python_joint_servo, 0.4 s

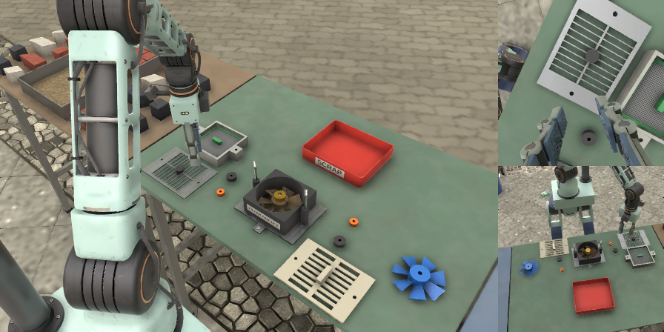R joints -34 27 3 105 -1 48 83, 414 281 100, 0 0 -100, 72 69 0, 42. Torso joints 327. Base. Camera -88 -404 812, 52 52 -68, 67 -74 -6
arm.servo_j([-0.593, 0.467, 0.044, 1.837, -0.023, 0.838, 1.450])
arm.gripper.move(0.042)
torso.move(0.327)
base.move(0.000, 0.000, 0.000)

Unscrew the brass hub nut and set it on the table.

arm.servo_j([-0.541, 0.324, -0.171, 1.909, 0.070, 0.915, 1.942])
